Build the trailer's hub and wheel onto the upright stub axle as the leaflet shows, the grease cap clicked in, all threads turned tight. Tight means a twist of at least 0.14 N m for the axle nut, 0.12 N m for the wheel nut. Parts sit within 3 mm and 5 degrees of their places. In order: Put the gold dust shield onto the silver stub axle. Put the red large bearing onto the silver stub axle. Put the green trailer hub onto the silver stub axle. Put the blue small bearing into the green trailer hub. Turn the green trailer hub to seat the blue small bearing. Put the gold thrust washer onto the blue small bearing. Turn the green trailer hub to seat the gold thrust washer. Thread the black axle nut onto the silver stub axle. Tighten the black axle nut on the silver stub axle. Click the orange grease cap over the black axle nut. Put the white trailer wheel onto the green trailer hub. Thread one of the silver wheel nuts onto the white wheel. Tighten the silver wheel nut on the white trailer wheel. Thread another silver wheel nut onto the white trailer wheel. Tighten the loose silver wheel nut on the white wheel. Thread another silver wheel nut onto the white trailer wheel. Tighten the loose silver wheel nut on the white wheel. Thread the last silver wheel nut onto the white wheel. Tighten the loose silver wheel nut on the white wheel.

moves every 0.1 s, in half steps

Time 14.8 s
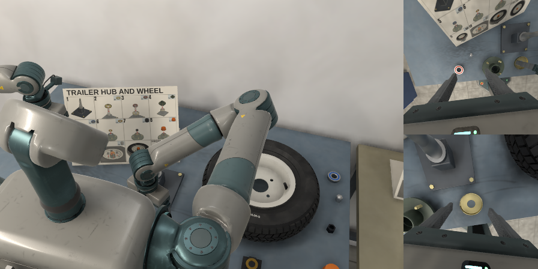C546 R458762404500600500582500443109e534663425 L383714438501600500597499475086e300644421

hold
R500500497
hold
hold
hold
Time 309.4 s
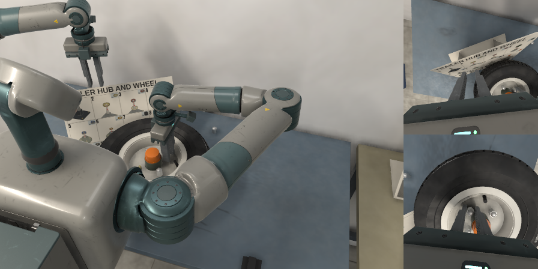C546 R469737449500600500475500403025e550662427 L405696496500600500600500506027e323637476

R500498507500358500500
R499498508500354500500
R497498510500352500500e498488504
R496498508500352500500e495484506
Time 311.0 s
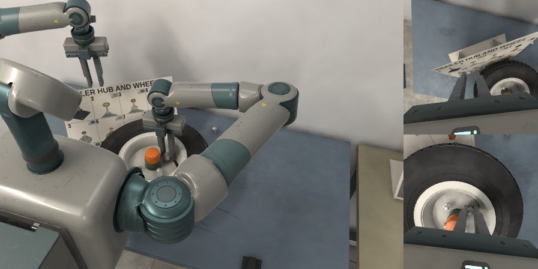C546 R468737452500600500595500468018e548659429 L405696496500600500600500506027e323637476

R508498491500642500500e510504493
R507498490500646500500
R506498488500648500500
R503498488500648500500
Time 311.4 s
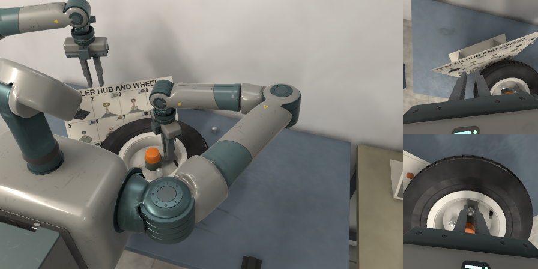C546 R469737451500600500541500409018e550660428 L405696496500600500600500506027e323637476

R502498486500650500500
R500498487500648500500e505510496
R498498487500642500500
R497498490500602500500
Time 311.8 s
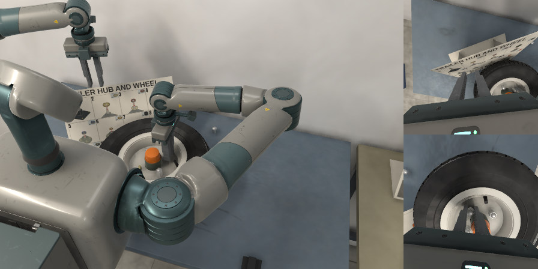C546 R469737449500600500462500408018e550662427 L405696496500600500600500506027e323637476

R498498494500558500500
hold
hold
hold
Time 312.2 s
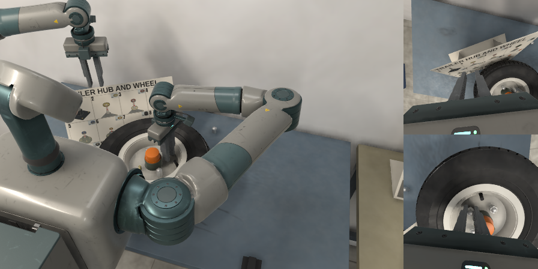C546 R469737449500600500447500415018e550662427 L405696496500600500600500506027e323637476

hold
R500498497500500500510
R500498497500500500507
hold
hold
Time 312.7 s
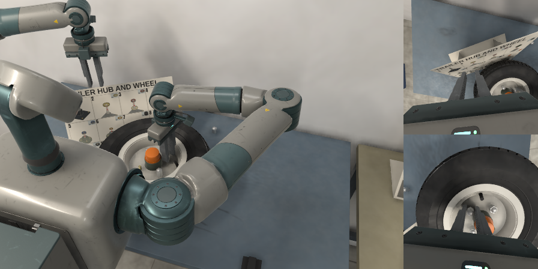C546 R469737449500600500447500415025e550662427 L405696496500600500600500506027e323637476

R500498500500474500500
R502498503500430500500
R502498506500388500500
R502500506500364500500e497494502
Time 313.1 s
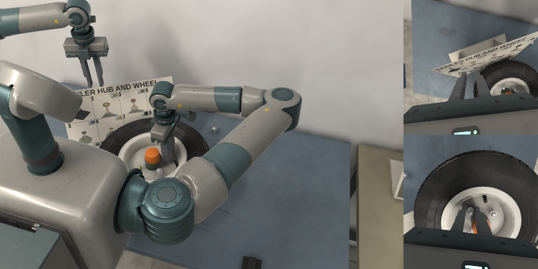C546 R469737449500600500475500403025e550662427 L405696496500600500600500506027e323638476

R500500507500354500500
R499498508500352500500
R496498508501352502500e494490505
R493498508501352502500e492490506
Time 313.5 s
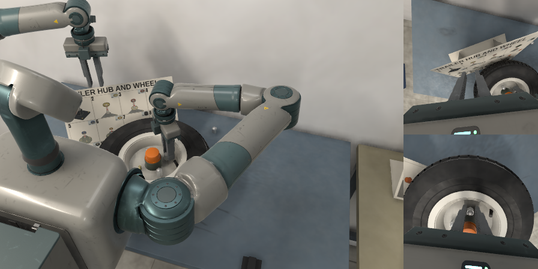C546 R469737451501600500545500411025e550661428 L405696496500600500600500506027e323637476

R491498504500352500500e495490506
R491498502500352500500e489490508
R493498500500376500500
R494498499500420500500
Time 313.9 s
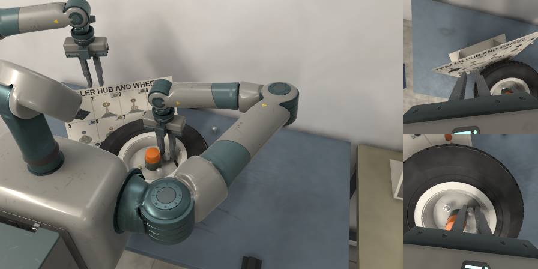C546 R468737452500600500596500473025e548659429 L405696496500600500600500506027e323637476

R497498500500462500475
hold
hold
R500498497
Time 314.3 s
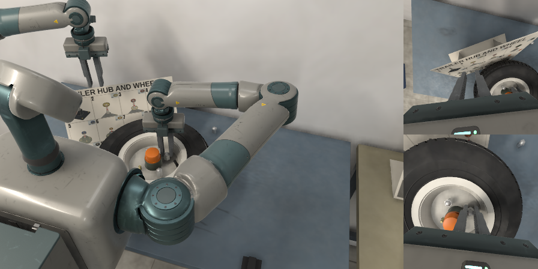C546 R467737452500600500600500498018e548658429 L405696496500600500600500506027e323637476

R503498498500526500500
R505500496500570500500
R508500494500612500500
R510500493500636500500
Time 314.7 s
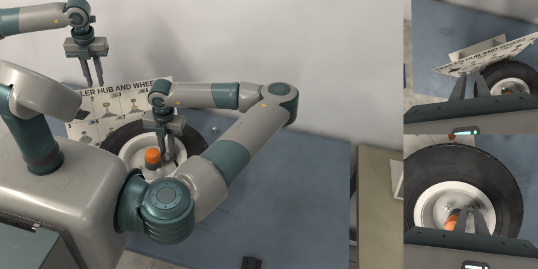C546 R468737452500600500597500477018e549659429 L405696496500600500600500506027e323637476

R508500491500646500500e510506493
R507500490500648500500
R506500488500648500500
R503500488500648500500
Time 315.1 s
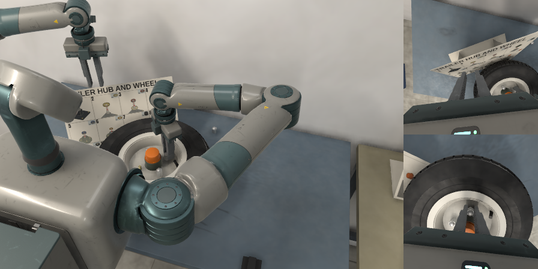C546 R469737451500600500541500409018e550660427 L405696496500600500600500506027e323637476

R500500487500648500500
R498500487500648500500e502512499
R497500490500624500500e500506500
R498500491500580500500
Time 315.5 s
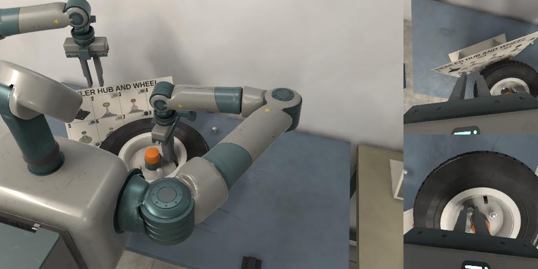C546 R469737449500600500462500407018e551662427 L405696496500600500600500506027e323638476

R499498496500538500510
R500498497500512500507
R500498497
hold
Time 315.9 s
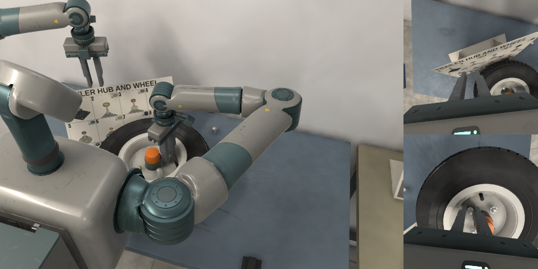C546 R469737449500600500448500415025e551662427 L405696496500600500600500506027e323637476

R500498500500474500500
R501498502500430500500
R502498506500388500500
R502500509500364500500
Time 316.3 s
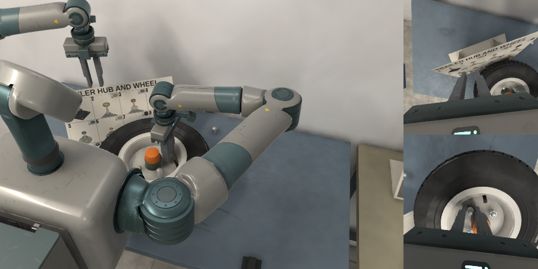C546 R469737449500600500466500406025e550662427 L405696496500600500600500506027e323637476

R499500508500356500500e496488505
R499498508500352500500
R496498508500352500500
R495498506500352500500
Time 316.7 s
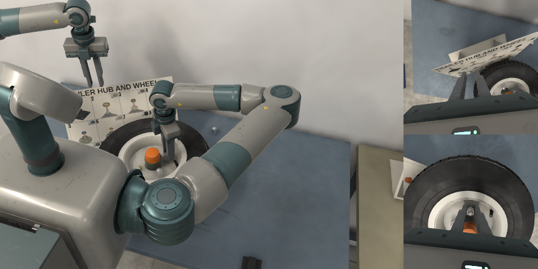C546 R469737451500600500545500410025e550660428 L405697496500600500600500506027e323638476

R492498503500352500500e493496508
R491498502500352500500e493492508
R493498500500376500500e492492506
R494500499500420500500
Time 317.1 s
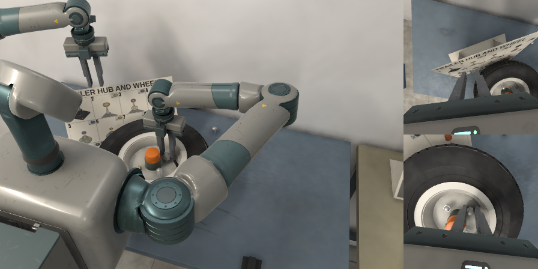C546 R468737452500600500598500481025e548659429 L405696496500600500600500506027e323637476

hold
R499498498
hold
hold
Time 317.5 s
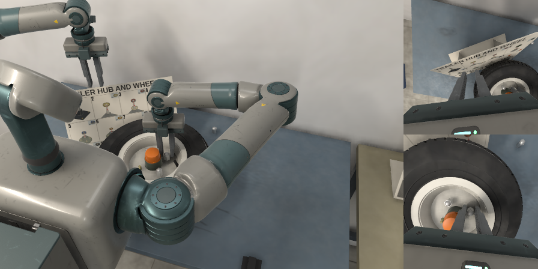C546 R467737452500600500600500497025e548659429 L405696496500600500600500506027e323637476

R500498497500500500475
hold
hold
hold
R500498497501508502500
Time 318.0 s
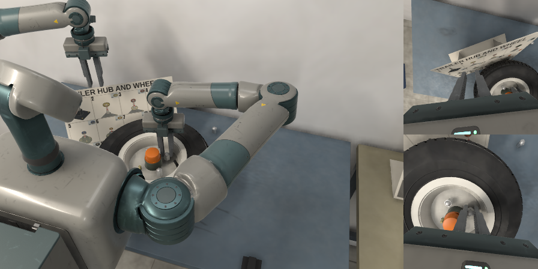C546 R467737452500600500600500497018e548659429 L405696496500600500600500506027e323637476

R503498498501546502500
R506498495500592500500
R508498494500626500500e508506494
R508498491500642500500e510504493
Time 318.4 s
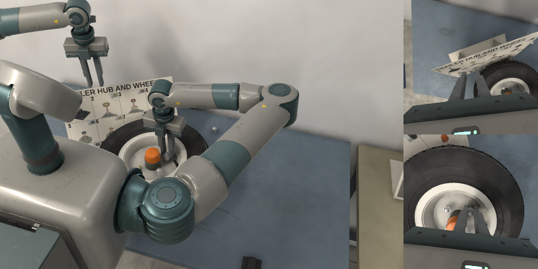C546 R468737452500600500595500468018e549660429 L405696496500600500600500506027e323637476

R507498490500646500500
R506498488500648500500
R503498488500650500500
R502498486500650500500
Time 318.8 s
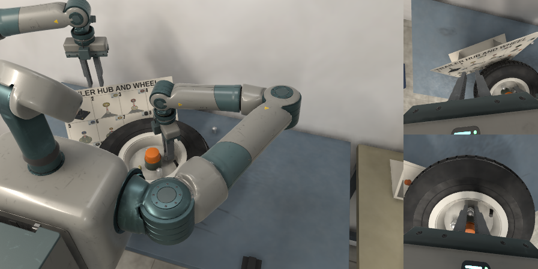C546 R469737451500600500532500405018e550661427 L405696496500600500600500506027e323637476

R500498487500650500500e499510498
R498498487500640500500e502504499
R497498490500602500500e500502500
R498498494500556500510
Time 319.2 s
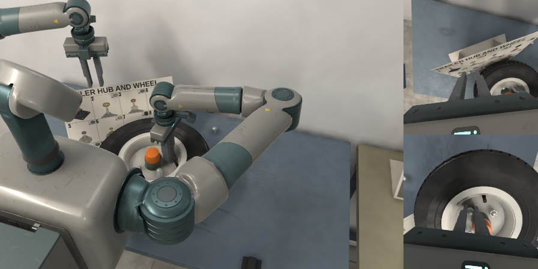C546 R469737449500600500456500410018e551662427 L405697496500600500600500506027e323637476

R499498496500522500507
hold
hold
R500498500500492500500
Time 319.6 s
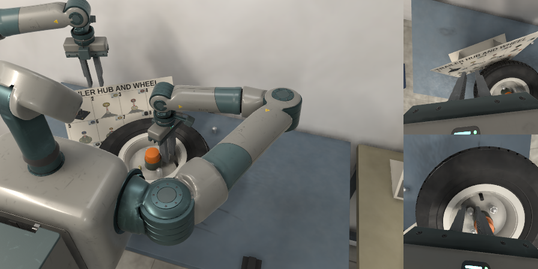C546 R469737449500600500447500415028e551662427 L405696496500600500600500506027e323638476

R501498502500452500500
R501498504500408500500
R502498506500374500500
R502500509500358500500e495492504
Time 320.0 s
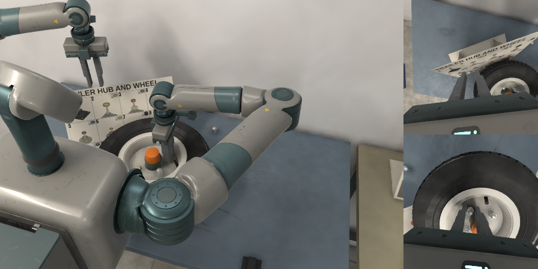C546 R469737449500600500484500401025e550662427 L405696496500600500600500506027e323638476

R499500508500354500500e496486505
R496498508500352500500
R495498506500352500500
R494498505500350500500
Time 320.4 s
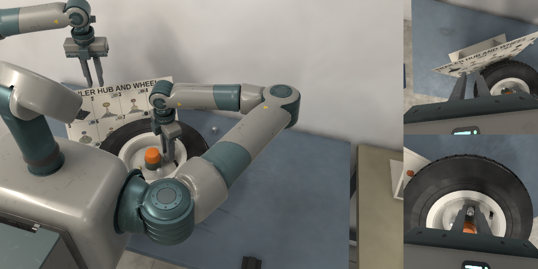C546 R469737451500600500553500416025e549660428 L405696496500600500600500506027e323638476

R492498503500350500500
R491498502500358500500e495492506
R493498500500398500500
R497498500500444500475
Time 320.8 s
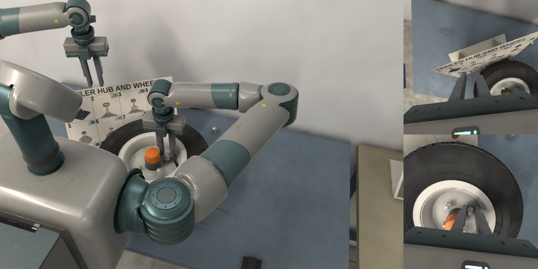C546 R468737452500600500598500482025e548659429 L405696496500600500600500506027e323637476

hold
hold
hold
R500498497501508502500
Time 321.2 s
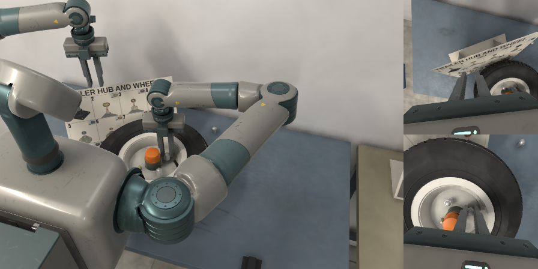C546 R467737452500600500600500497018e548659429 L405696496500600500600500506027e323637476

R503498498500546500500
R506498495500592500500
R508500494500626500500e508508494
R508500491500642500500e511508492
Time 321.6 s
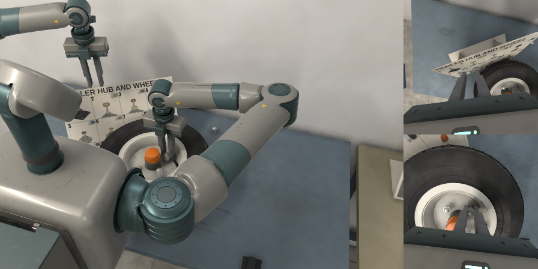C546 R468737452500600500595500468018e549660429 L405696496500600500600500506027e323637476

R507500490500646500500e510506493
R506500488500648500500
R503500488500648500500
R502500486500648500500
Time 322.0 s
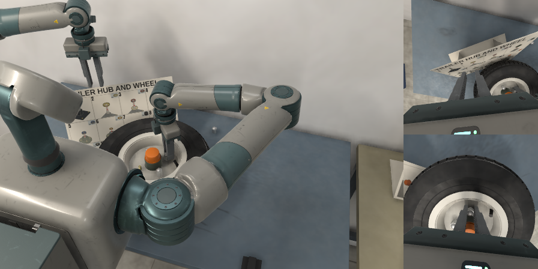C546 R469737451500600500541500409018e550661427 L405696496500600500600500506027e323638476

R500500487500648500500
R498500487500642500500e502508499
R497500490500602500500e497506500
R498498494500558500500
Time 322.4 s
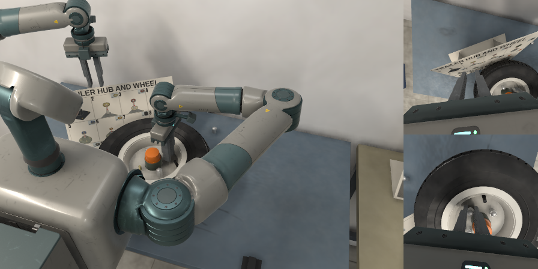C546 R469737449500600500456500410018e551662427 L405696496500600500600500506027e323638476

hold
hold
hold
hold
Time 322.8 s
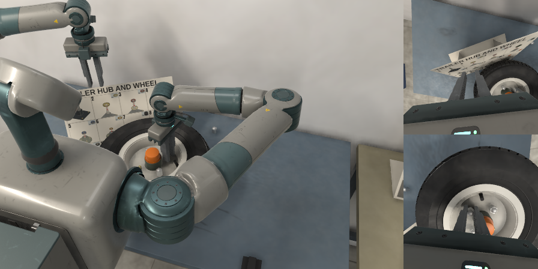C546 R469737449500600500448500415018e551663427 L405696496500600500600500506027e323637476

R499498498500500500510
R499498498500500500507
hold
hold
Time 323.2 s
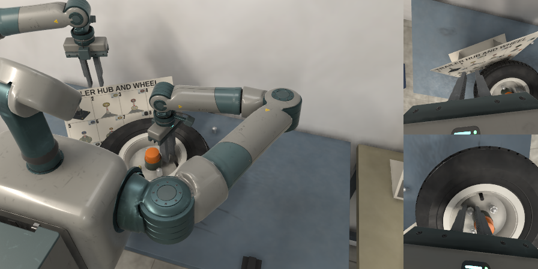C546 R469737449500600500448500415025e550662427 L405696496500600500600500506027e323637476

R502500499500476500500
R504500502500430500500
R504500505500388500500
R502498509500364500500e495490504
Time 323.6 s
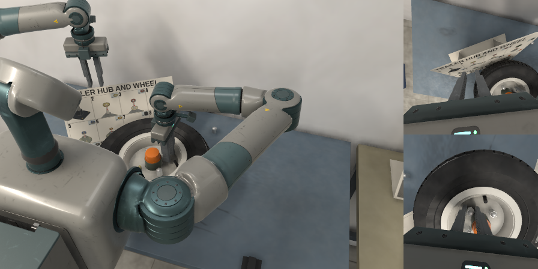C546 R469738449500600500475500403025e551662427 L405696496500600500600500506027e323637476

R499498508500356500500e498486504
R497498510500352500500
R495500506500352500500
R495496506501350502500
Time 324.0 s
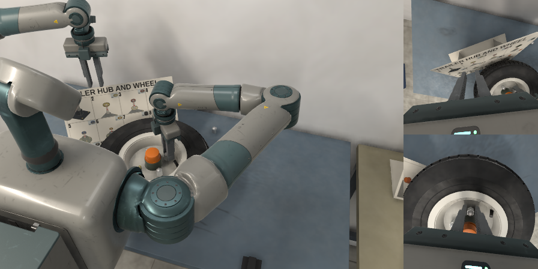C546 R469738451500600500544499410025e550660428 L405697496500600500600500506027e323637476

R494498505501350502500e492488506
R492498503501352502500
R493498500500376500500
R494498499500422500500
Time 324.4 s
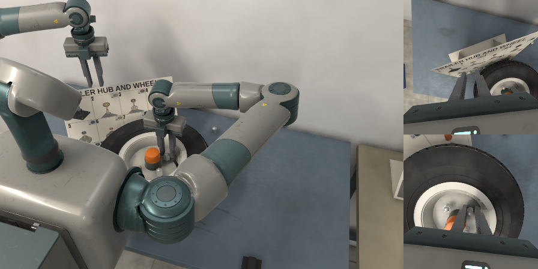C546 R468738452500600500598500481025e549659429 L405696496500600500600500506027e323637476

R496498498502462499475
R499498498
hold
R500498497500500500500
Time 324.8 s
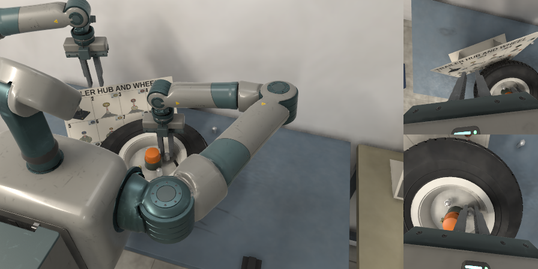C546 R467737452500600500600500498018e548658429 L405696496500600500600500506027e323637476

R503498498500526500500
R505498496500570500500
R508498494500612500500e508506494
R510498493500636500500e510506493
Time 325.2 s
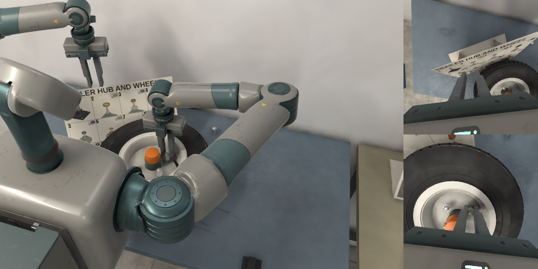C546 R468737452500600500595500468018e549659429 L405696496500600500600500506027e323637476

R508498491500646500500
R507498490500648500500
R506498488500648500500
R503498488500648500500
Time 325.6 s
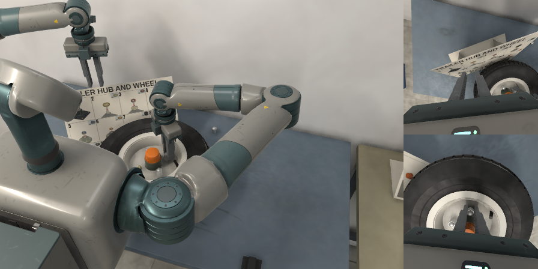C546 R469738451500600500541500409018e550661428 L405696496500600500600500506027e323637476

R500498487500648500500e505510496
R498498487500650500500
R497498490500624500500
R497498492500580500500
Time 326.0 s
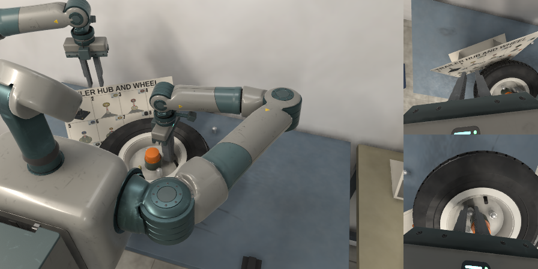C546 R469738449500600500462500407018e550662427 L405696496500600500600500506027e323637476

R499498496500538500510
R499498498500512500507
hold
R500500497
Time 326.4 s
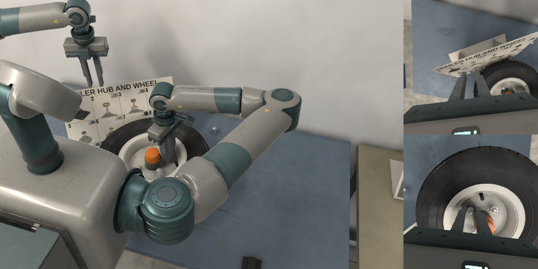C546 R469737449500600500447500415025e550663427 L405696496500600500600500506027e323637476

R502500499500474500500
R503500500500430500500
R502498506500388500500e497490502
R500498507500364500500
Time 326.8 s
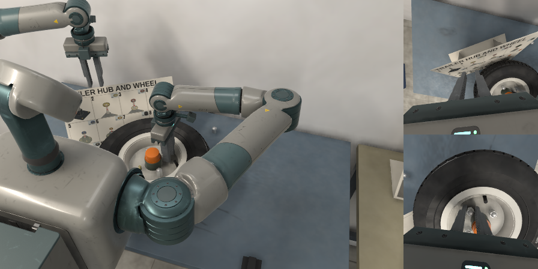C546 R469738449500600500475500403025e550662427 L405696496500600500600500506027e323637476

R499498508500356500500
R499500508500352500500e494490505
R496498508501352502500
R495498506501352502500
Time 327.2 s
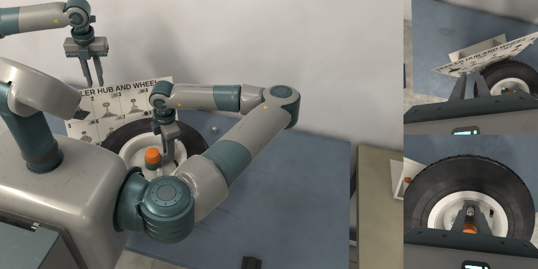C546 R469738451501600500554500416025e550660428 L405696496500600500600500506027e323637476

R492498503500352500500
R491498502500352500500e490488510
R491498502500376500500
R494498499500420500500
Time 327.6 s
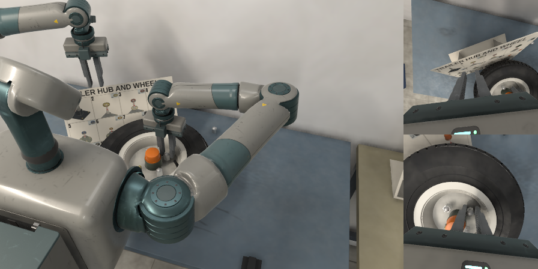C546 R468738452500600500598500481025e548659429 L405697496500600500600500506027e323637476

hold
hold
hold
hold
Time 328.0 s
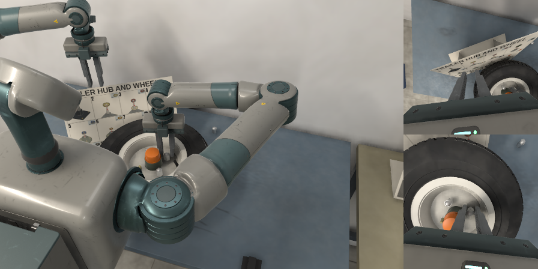C546 R467738452500600500600500497025e548658429 L405696496500600500600500506027e323637476

R502498499500500500475
hold
hold
hold
R502498499500508500500
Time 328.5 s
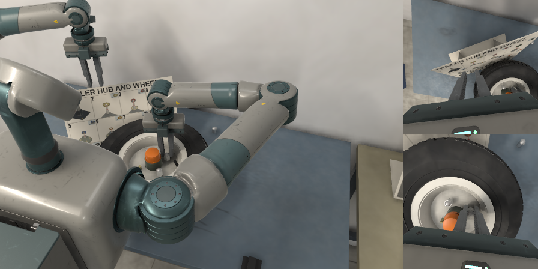C546 R467738452500600500600500497018e548658429 L405696496500600500600500506027e323637476

R503498498500546500500
R508498497500592500500
R508498494500626500500
R510498493500642500500e510506493
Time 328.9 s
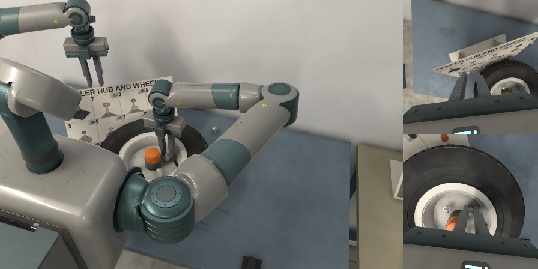C546 R468738452500600500591500459018e549660428 L405696496500600500600500506027e323637476

R508498491500646500500
R507498490500648500500
R504498489500650500500
R503498488500650500500
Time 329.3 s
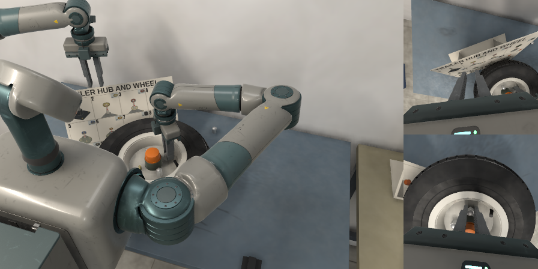C546 R469738451500600500532500405018e550661427 L405696496500600500600500506027e323637476

R500498487500650500500
R499498488500640500500e497510500
R498498491500602500500
R498498494500556500510
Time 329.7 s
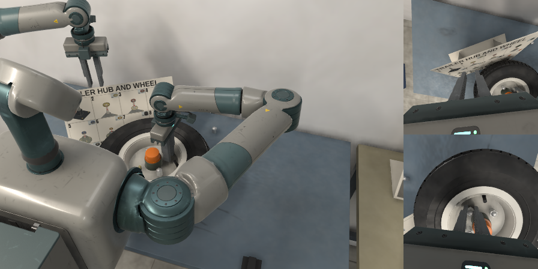C546 R469738449500600500456500410018e551663427 L405696496500600500600500506027e323637476

R499498496500522500507
hold
hold
R500498497500492500500
